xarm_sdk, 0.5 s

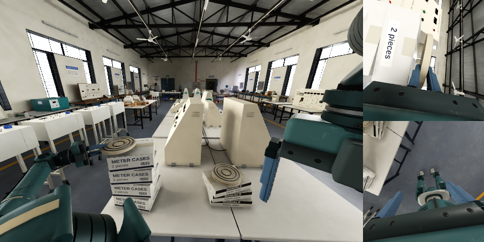R 287 28 543, 0 0 -100, 0 -100 0, 110. L 181 738 391, 99 -15 1, -1 -2 100, 17. Camera 93 69 699, 65 70 -29, 73 -68 0
right.set_servo_cartesian([287.1, 28.0, 543.1, -180.0, 0.0, 0.0])
right.set_gripper_position(850)
left.set_servo_cartesian([180.7, 738.0, 390.9, 89.5, -1.4, 81.2])
left.set_gripper_position(130)

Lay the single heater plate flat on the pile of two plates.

right.set_servo_cartesian([286.9, 27.6, 543.2, -179.9, 0.0, 0.0])
left.set_servo_cartesian([214.5, 700.4, 434.5, 88.6, -1.0, 82.1])
left.set_gripper_position(0)
